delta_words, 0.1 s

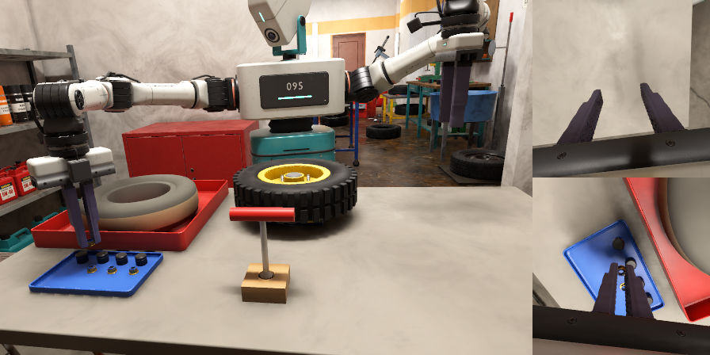R -359 284 602, -1 100 -1, 71 1 71, 12. L 389 119 747, 0 100 0, 16 0 99, 62. Base. Camera 1197, -2 29 96, 100 6 0

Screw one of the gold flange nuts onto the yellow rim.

R right 46 up 14 away 17 tipaway 1 ccw 19 close 3 L right 0 B500500500
